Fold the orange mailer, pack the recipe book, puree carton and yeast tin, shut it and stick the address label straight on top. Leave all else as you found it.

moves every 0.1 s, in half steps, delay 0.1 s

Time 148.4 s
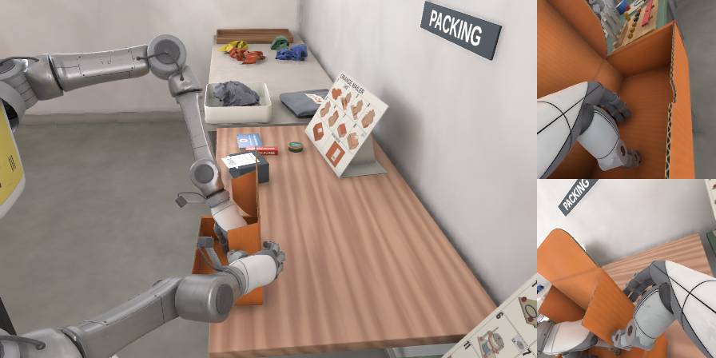C530 R492649429483541590598503517056t512513634i525585635m507585635r488586631e416604319 L478684463506600504436501577056t513486634i525414635m507413635r489412631e433572535

R508488527505512502500i500495500m500495500r500495500
R508494523504510500500t501505500r500495500
R507498519503508501500t500499500i500501500m500495500r500495500
R507500519503508501500t500505500i500499500m500499500r500495500
R509500518503508501500t500507500i500497500
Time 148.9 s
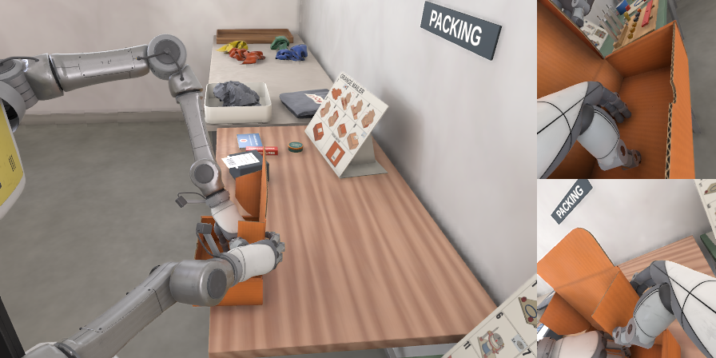C530 R493646434491539592600503508047t513517634i525581635m507579635r489579632e411622322 L478684463506600503436501577056t513486634i525414635m507413635r489412631e433572536

R509502518503506501500t500508500i500495500m500499500 Li501492501
R509502515503506501500t500507499i500496499m500498499r500497500
R509502514t500506499i500496500m500496500r500496500
R509502514502504499500t500506499i500496500r500496500
R508502512t500505499m500497500r500499500
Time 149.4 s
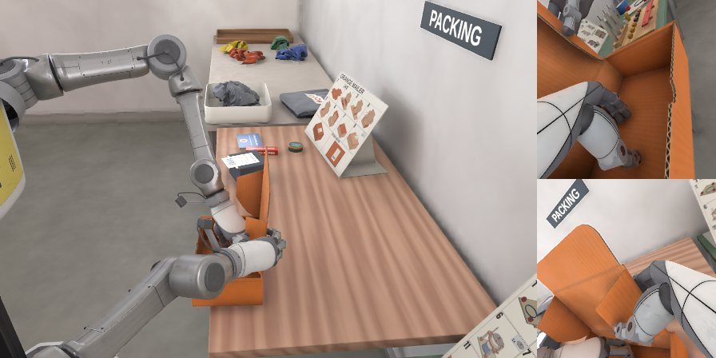C530 R495646437495538592600503504035t514525634i525576635m507576635r488574631e410630326 L478684463506600503436501577056t513485634i525414635m507413635r489412631e433572536

R508504512t500507499i500496499m500497499r500498500 Li501492501
R507502510t500507499i500496499m500496499
R507502510t500508499i500496500
R507502510t500508499i500496500m500497500r500498499
R507504510t500509498i500495499m500497500r500498499
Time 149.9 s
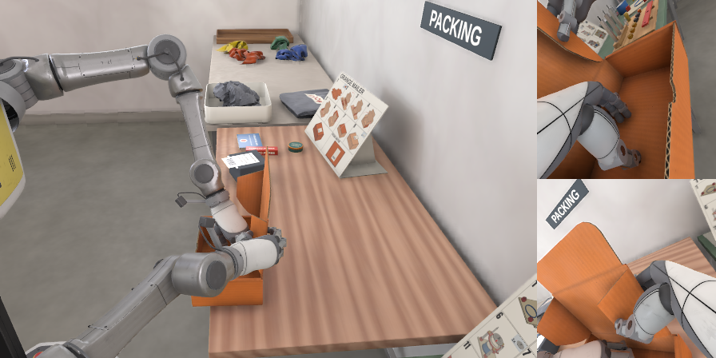C530 R496646439497538592600502503025t515530633i525571635m507571634r489571631e411632329 L478684463506600503436501577056t513485634i525414635m507413635r489412631e433572536

R506504508t500510498i499494499m500496500 Li501491501
R505502506t500510498i499493499m500496500
R504502505t499510497m500496499
Rt499511497i500494499m500496499
Rt499511497i500494499m500496499r500499500
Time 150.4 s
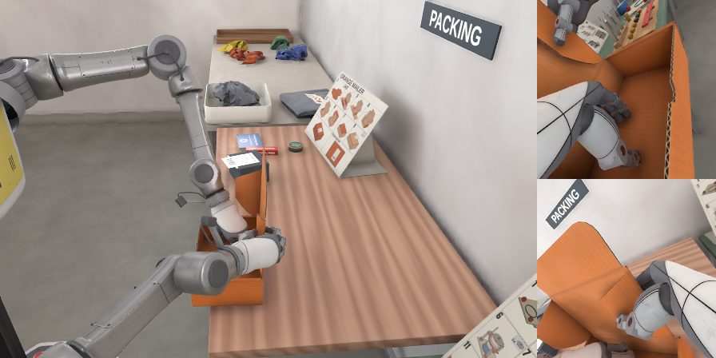C530 R496647440497538593600502503011t517538632i524564634m506566634r489569631e411632330 L478684463506600503436502577056t513485634i525413636m507413635r489412631e433572536

Rt498511497i500494499
Rt498512496i499494498m500496499
Rt498513495i499492497m500496499r500499500 L496534502
Rt498515495i499491497m500495499 L497520504i502491500
Rt498516494r500498500 L502508504
Rt498517493i499491497m499495498 L514502502t501491500
